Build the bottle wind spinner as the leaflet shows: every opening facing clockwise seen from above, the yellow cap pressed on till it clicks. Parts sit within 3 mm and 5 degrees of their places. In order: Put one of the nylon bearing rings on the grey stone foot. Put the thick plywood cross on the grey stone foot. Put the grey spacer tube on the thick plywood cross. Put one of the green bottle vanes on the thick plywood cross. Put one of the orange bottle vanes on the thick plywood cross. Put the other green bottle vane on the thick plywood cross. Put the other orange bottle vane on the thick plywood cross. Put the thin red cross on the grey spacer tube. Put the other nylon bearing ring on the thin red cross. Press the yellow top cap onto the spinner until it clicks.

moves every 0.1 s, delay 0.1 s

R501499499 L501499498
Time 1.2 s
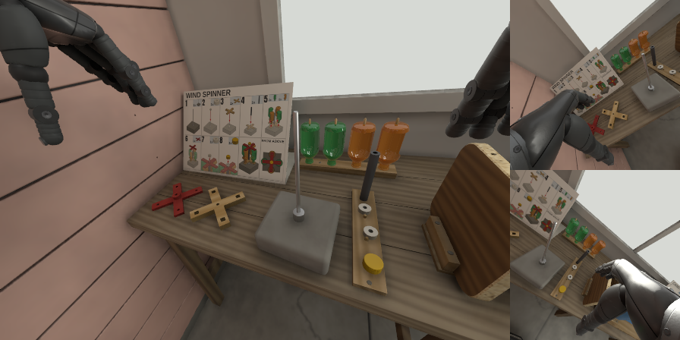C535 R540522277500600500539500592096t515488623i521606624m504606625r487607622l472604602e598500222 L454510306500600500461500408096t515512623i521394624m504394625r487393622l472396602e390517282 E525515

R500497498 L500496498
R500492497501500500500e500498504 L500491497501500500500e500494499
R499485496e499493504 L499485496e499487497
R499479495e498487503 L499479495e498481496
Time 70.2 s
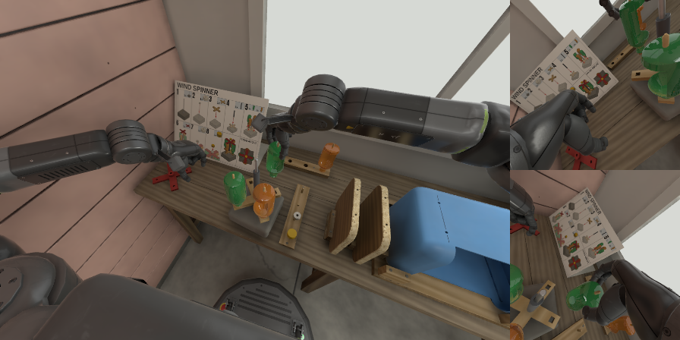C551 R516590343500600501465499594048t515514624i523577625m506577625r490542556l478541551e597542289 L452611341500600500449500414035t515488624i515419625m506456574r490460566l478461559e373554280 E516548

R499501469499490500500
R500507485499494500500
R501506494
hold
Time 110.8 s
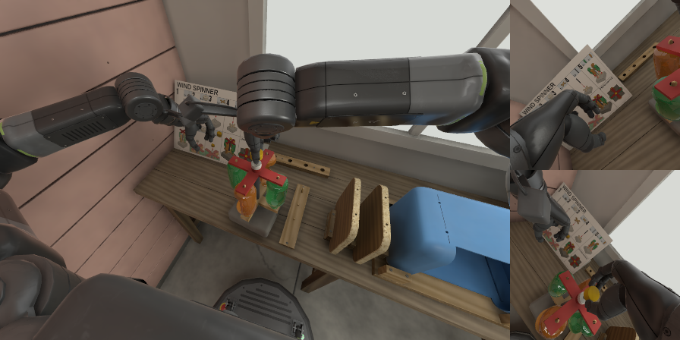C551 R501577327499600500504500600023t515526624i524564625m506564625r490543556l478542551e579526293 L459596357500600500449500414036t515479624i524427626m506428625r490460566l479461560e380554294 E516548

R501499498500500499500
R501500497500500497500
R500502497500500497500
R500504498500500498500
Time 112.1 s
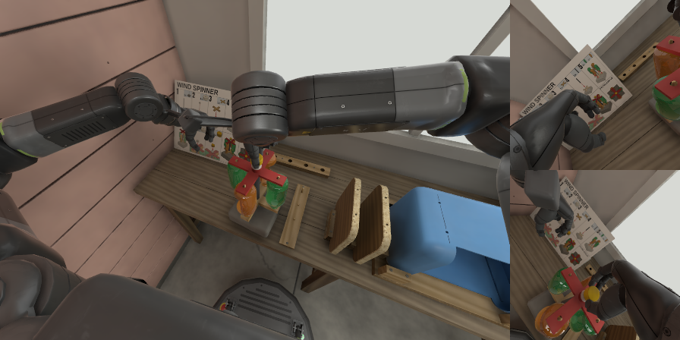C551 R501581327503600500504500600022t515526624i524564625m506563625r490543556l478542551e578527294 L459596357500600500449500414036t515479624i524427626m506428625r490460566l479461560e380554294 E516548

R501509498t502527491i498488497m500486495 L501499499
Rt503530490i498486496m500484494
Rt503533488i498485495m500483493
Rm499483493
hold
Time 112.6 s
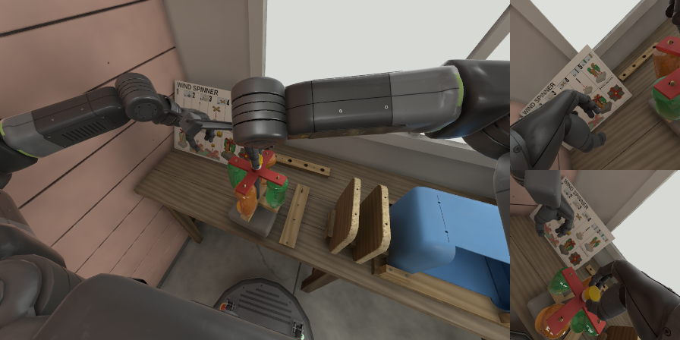C551 R500582327503600501504499600021t514527624i524563625m507563624r490543556l478542551e577527295 L459596357500600500449500414036t515479624i524427626m506428625r490460566l479461560e380554294 E516548

hold
R501503498
R501499498
R501497499
R501496499
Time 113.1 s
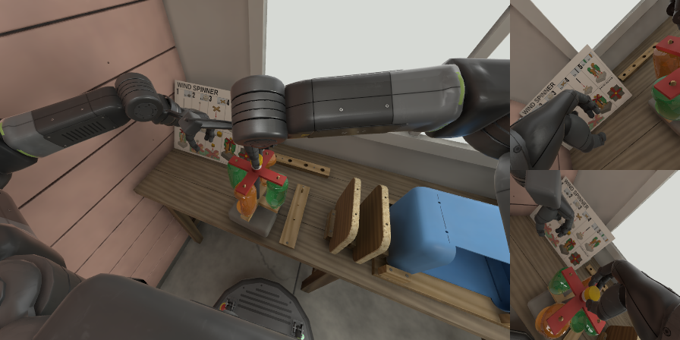C551 R500581327503600500504500600021t514528624i524563625m505563625r490543556l478542551e577527294 L459596357500600500449500414036t515479624i524427626m506428625r490460566l479461560e380554294 E516548

R501496498t504529489i498487496m500484493
R501496498t503523493i498490497m500487495
Rt503526491i498488496m500485494
Rt503529489i497486495m500484492
Rt503532487i497484494m500482491
Rt501517495i499492497m500491496
R501496499t500499500i501500500m499500500
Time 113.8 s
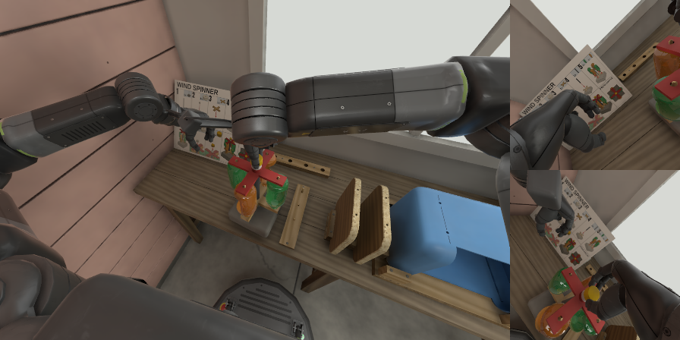C551 R501581326503600500504500600021t514527624i524564625m506564625r490543556l478542551e578527294 L459596356500600500449500414036t515479624i524427626m506428625r490460566l479461560e380554293 E516548

R501495499i500501500m500501500
Rt500498500i500502500m500502500
R501492498t500499500i499502500m500502500
R501485498t500498500i500503500m500502500
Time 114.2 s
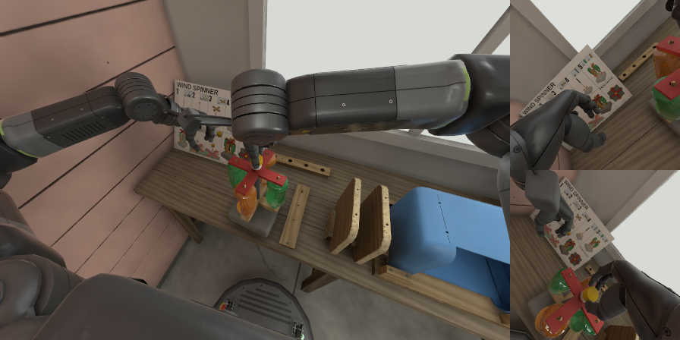C551 R501580327503600500504500600027t514525625i524566625m505566626r490543556l478542551e578526294 L459596357500600500449500414036t515479624i524427626m506428625r490460566l479461560e380554294 E516548

R505478496t500493500i500508500m500508500r500498504l501498502
R512476492t501494500m501508500r500499503l500499503
R523478485t501496500r500498507l501498506
R534480477r500499504l500499503
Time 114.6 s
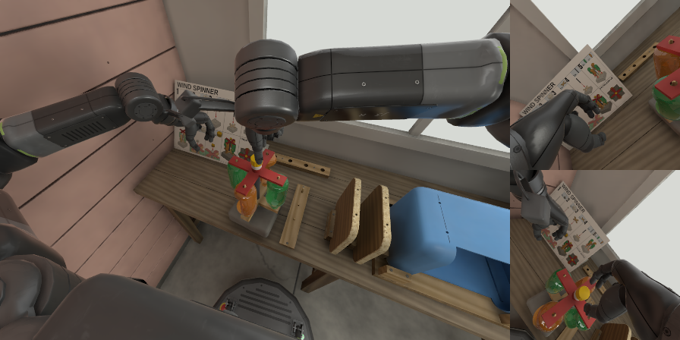C551 R503572325503600500504500600039t515519625i524573625m506573626r490542559l478541553e580523292 L459596357500600500449500414036t515479624i524427626m506428625r490460566l479461560e381554293 E516548

R541482473r500500504
R542483473i499500500r500500502l501499503
R536485476500500499500r500500502l501499503
R527489482r500500502
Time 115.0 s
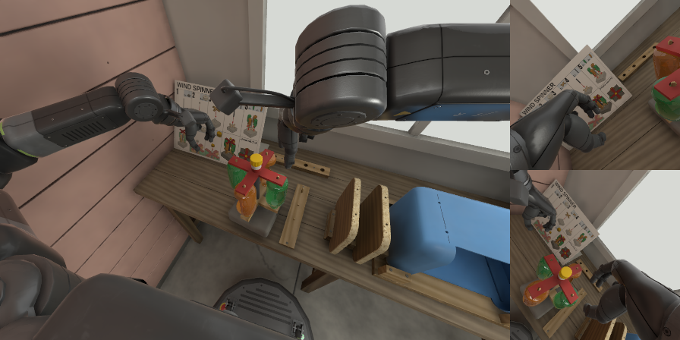C551 R518565316503600500504499600041t515519625i524574625m506575626r490541563l479539557e594520284 L459596357500600500449500414036t515479624i524427626m506428625r490460566l479461560e380554294 E516548

R517492488r500500502l500500502
Rt500501500r500499501
Rr500499501
hold
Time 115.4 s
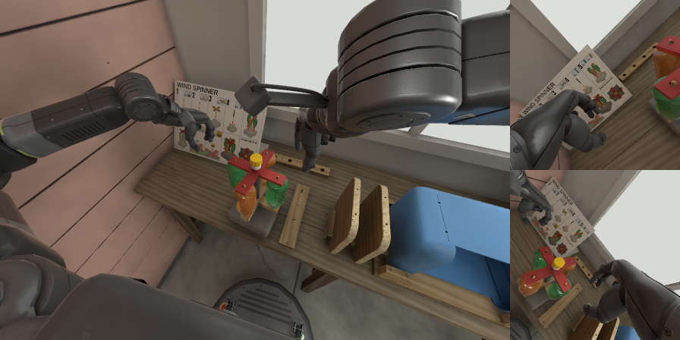C551 R524563312504600500504499600041t515519625i523574625m506575626r490541566l479539560e601519280 L458596357500600500449500414036t515479624i524427626m506428625r490460566l479461560e380554294 E516548

hold
hold
hold
hold
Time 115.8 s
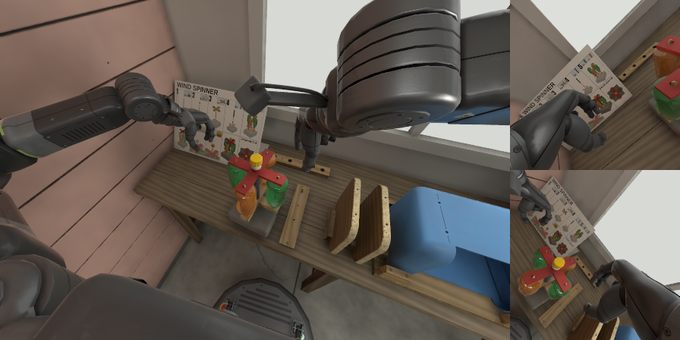C551 R524563312504600500504500600040t515519625i523574625m506575626r490540566l479539560e601519280 L459596357500600500449500414036t515479624i524427626m506428625r490460566l479461560e380554294 E516548

hold
hold
hold
hold
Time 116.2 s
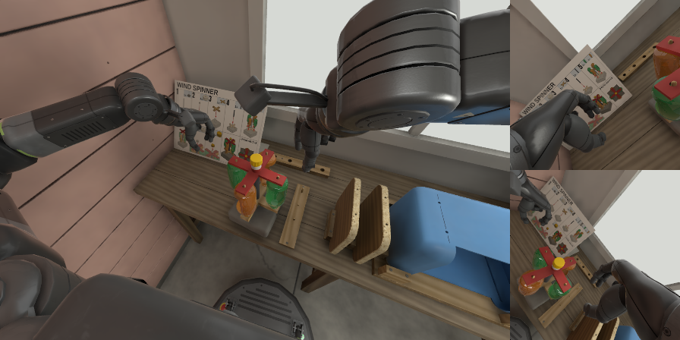C551 R524563312504600500504500600040t515519625i523574625m506575626r490540566l479539560e601519280 L459596357500600500449500414036t515479624i524427626m506428625r490460566l479461560e380554294 E516548

done
